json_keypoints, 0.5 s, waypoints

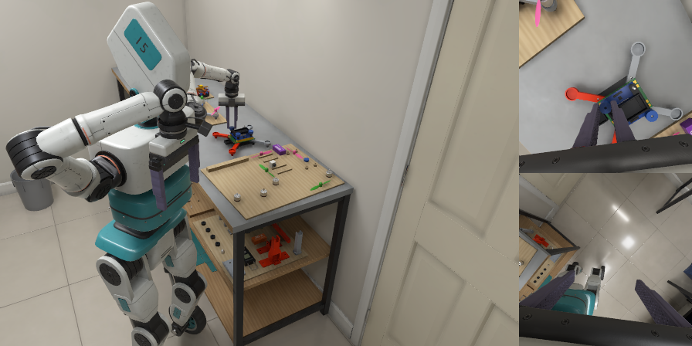R 318 -195 403, 0 0 -100, 0 -100 0, 128. L -82 745 87, 0 0 -100, 86 51 0, 24. Base. Camera 881 -875 1020, -37 75 -54, 89 46 3
{"right": {"points": [318.0, -194.8, 522.7, 318.0, -120.6, 402.9, 318.0, -268.6, 402.6]}, "left": {"points": [-82.1, 744.9, 206.6, -63.3, 756.6, 86.7, -101.2, 734.2, 86.6]}, "base": [0.0, 0.0, 0.000]}

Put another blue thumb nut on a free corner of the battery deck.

{"right": {"points": [317.9, -193.7, 523.1, 317.9, -119.6, 403.1, 317.9, -267.6, 403.0]}, "left": {"points": [-82.7, 744.9, 202.7, -73.5, 740.6, 82.7, -91.2, 750.2, 82.7]}, "base": [0.1, -0.1, 0.000]}
